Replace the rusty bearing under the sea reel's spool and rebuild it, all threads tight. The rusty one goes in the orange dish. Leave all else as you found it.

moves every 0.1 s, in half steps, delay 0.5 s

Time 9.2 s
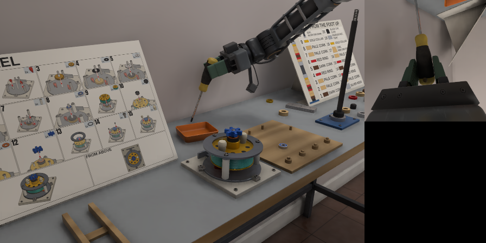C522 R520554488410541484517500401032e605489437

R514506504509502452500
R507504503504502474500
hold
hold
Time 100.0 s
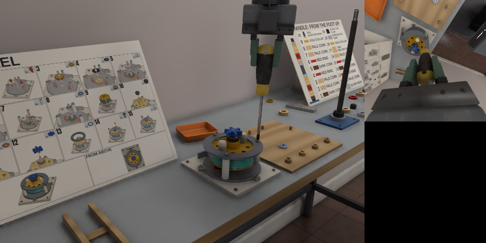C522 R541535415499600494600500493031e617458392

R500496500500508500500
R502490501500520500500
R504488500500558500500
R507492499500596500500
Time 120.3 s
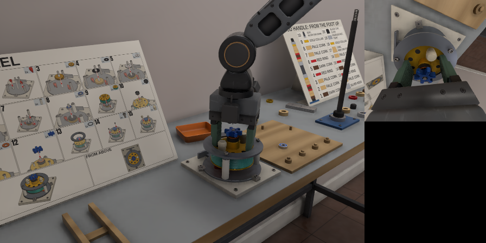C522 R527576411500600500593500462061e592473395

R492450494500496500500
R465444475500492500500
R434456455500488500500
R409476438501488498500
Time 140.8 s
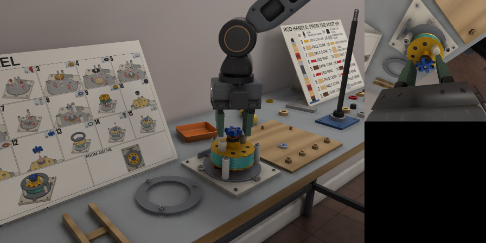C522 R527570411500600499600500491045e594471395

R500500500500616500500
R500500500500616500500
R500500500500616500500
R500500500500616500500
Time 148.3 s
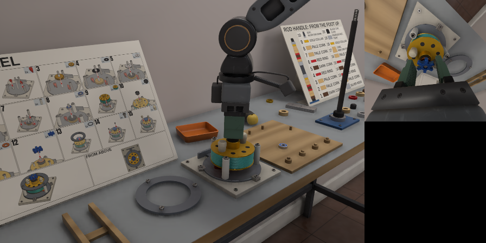C522 R527569411500600500464500407045e595471395

R500500500500616500500
R500500500500614500500
R500500500498614499500
R500500500498616499500
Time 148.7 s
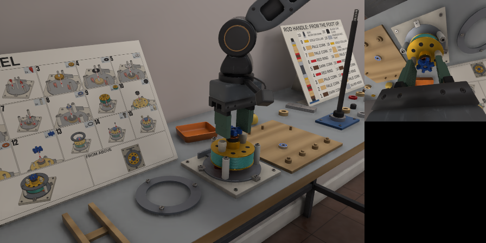C522 R527569411500600500405500468045e595471395

R500500500500590500460
R502500501500542500460
R502500501500510500460
hold
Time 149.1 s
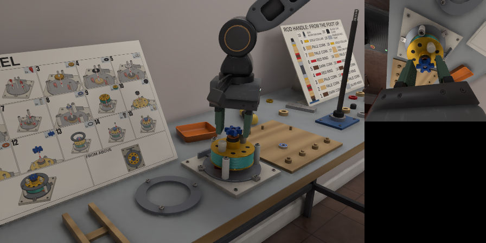C522 R527569411500600500414500552045e594471395

R500500500500500500460
hold
R500500500500474500500
R500500500500428500500
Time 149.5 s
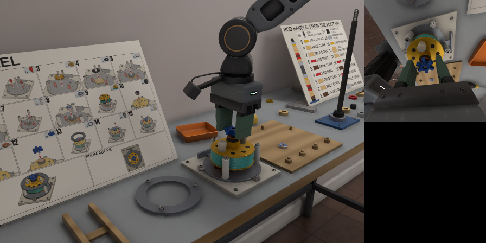C522 R527569411500600500442500582040e595471395

R500500500502396501500
R500500500502386501500
R500500500500384500500
R500500500500384500500
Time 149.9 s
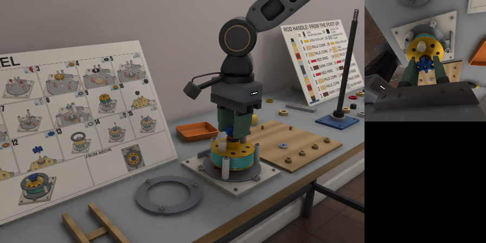C522 R527569411500600500440500580035e595471395

R500500500501384503500
R500500500501384503500
R500500500499386502500
R500500500499386502500
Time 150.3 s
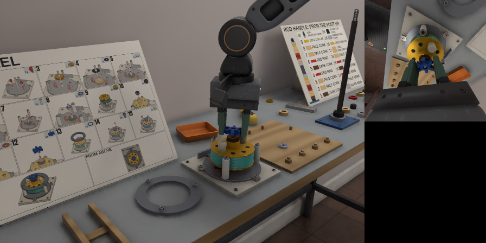C522 R527569411500600500401501516035e594471395

R502500501499384502500
R502500501499384502500
R502500501499384502500
R502500501500384500500
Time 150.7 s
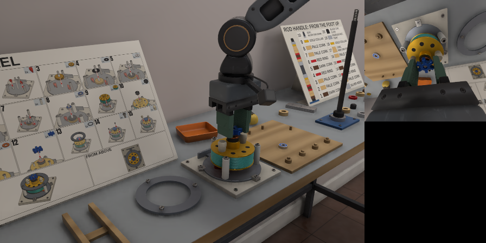C522 R527569411501600500424500435035e594471395

R502500501500386500500
R502500501500386500500
R502500501500384500500
R501500503500384500500
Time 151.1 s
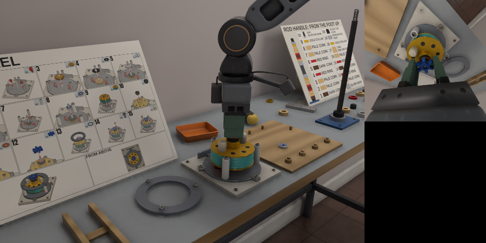C522 R527569411500600500501500400035e594471395

R501500503500384500500
R501500503499384502500
R501500503499384502500
R499500502500386500500
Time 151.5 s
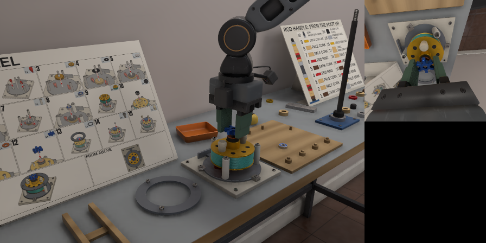C522 R527569411500600500584500445035e594471394

R499500502500386500500
R499500502499384502500
R499500502499410502500
R499500502500456500500
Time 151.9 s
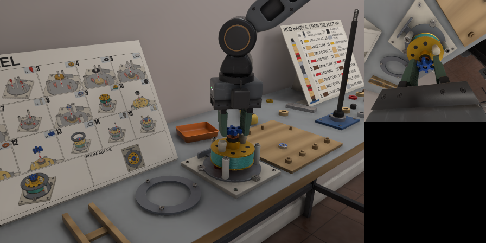C522 R527569411500600500596500530035e595471394

hold
hold
R499500502499502502510
hold
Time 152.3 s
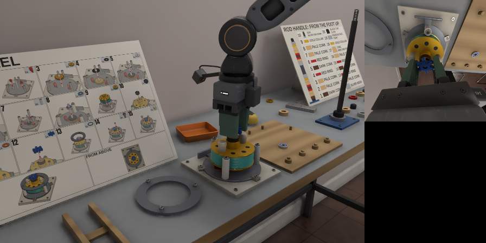C522 R527569411501600500551500586035e595471395

hold
R499500502500500500500
hold
hold
R500500500500508500500
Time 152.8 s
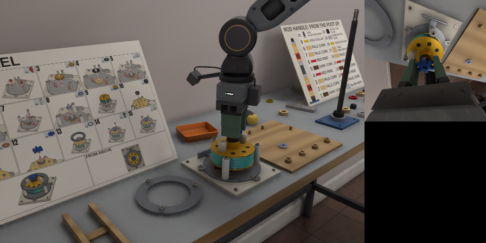C522 R527569411500600500542500591035e595471394

R500500500500550500500
R500500500500592500500
R500500500500612500500
R500498500500614500500
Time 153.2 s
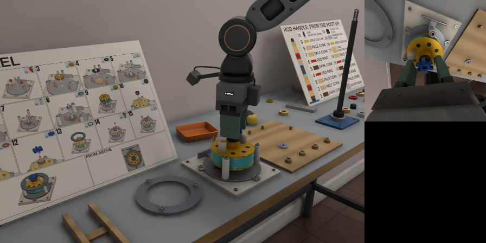C522 R527569411500600500541500591045e595471395

R500498500500614500500
R500500500500616500500
R500500500500616500500
R500500500498616499500
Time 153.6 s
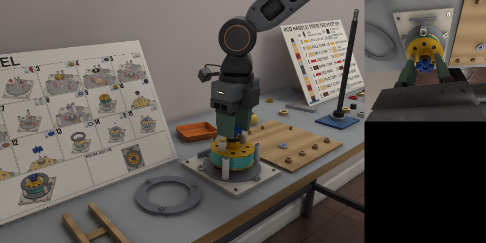C522 R527569411500600500584500554045e595471395

R500500500498616499500
R500500500500616500500
R500500500500614500500
R500500500500614500500
